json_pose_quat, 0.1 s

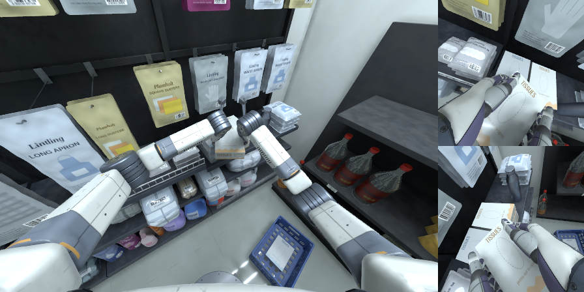R 690 -57 1011, 39 65 -65, 48 -75 -46, 30, tips 69 87 87, 32 127 112, 6 137 117, -21 129 112, -46 110 97. L 692 -44 1010, 42 -63 -65, -45 -77 46, 30, tips 68 -88 86, 32 -128 110, 5 -137 117, -21 -129 112, -46 -110 96. Base. Head 0 45. Camera 132 0 1483, 71 0 -71, 0 -100 0
{"right": {"position": [0.690, -0.057, 1.011], "rotation": [0.310, -0.891, -0.173, -0.281], "gripper": 0.030, "thumb": [0.069, 0.087, 0.087], "index": [0.032, 0.127, 0.112], "middle": [0.006, 0.137, 0.117], "ring": [-0.021, 0.129, 0.112], "little": [-0.046, 0.110, 0.097]}, "left": {"position": [0.692, -0.044, 1.010], "rotation": [0.305, 0.895, -0.152, 0.288], "gripper": 0.030, "thumb": [0.068, -0.088, 0.086], "index": [0.032, -0.128, 0.110], "middle": [0.005, -0.137, 0.117], "ring": [-0.021, -0.129, 0.112], "little": [-0.046, -0.110, 0.096]}, "base": [0.000, 0.000, 0.000], "head": [0.000, 0.785]}

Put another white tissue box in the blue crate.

{"right": {"position": [0.651, -0.080, 1.013], "rotation": [0.314, -0.892, -0.144, -0.292], "gripper": 0.028, "thumb": [0.069, 0.088, 0.086], "index": [0.033, 0.131, 0.110], "middle": [0.006, 0.134, 0.119], "ring": [-0.021, 0.127, 0.113], "little": [-0.045, 0.102, 0.101]}, "left": {"position": [0.651, -0.082, 1.013], "rotation": [0.327, 0.884, -0.183, 0.278], "gripper": 0.029, "thumb": [0.067, -0.088, 0.086], "index": [0.032, -0.129, 0.110], "middle": [0.006, -0.134, 0.118], "ring": [-0.020, -0.128, 0.112], "little": [-0.044, -0.102, 0.101]}, "head": [0.002, 0.786]}
